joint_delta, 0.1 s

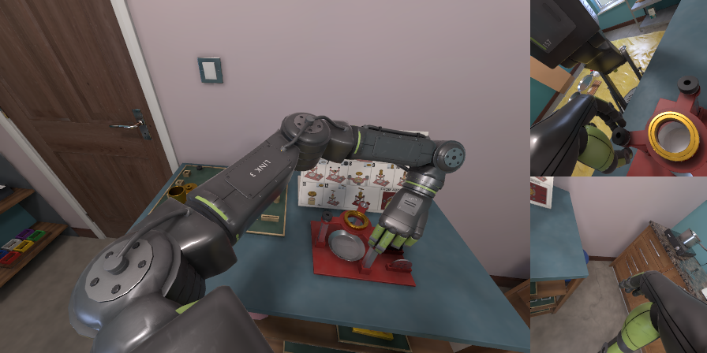R joints 61 69 -35 128 -110 95 -133, 423 -296 251, 0 0 -100, 100 0 0, 96, tips 15 -12 123, 21 106 124, 4 106 125, -13 107 122, -28 104 102. L joints 98 16 -107 60 132 -106 -129, 477 115 152, 0 1 -100, 99 15 0, 31, tips 15 -23 125, 24 -69 126, 6 -69 125, -10 -41 62, -22 -40 56. Torso joints 412. Base. Head 51 38. Camera 78 65 574, 50 61 -62, 77 -63 0

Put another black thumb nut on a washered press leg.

R500501501500501500500500 L509593503583559653736499t500499500i500499500m500500500r500500502l500500501 B500500500
